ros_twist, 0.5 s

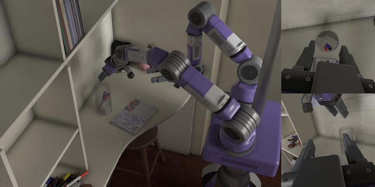R 478 -140 999, 82 58 0, 58 -82 0, 65. L 686 -64 1011, 56 -17 -81, -33 -94 -3, 56. Camera 51 1210 2122, 25 -71 -66, -95 -32 -2

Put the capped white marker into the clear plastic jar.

finished: true
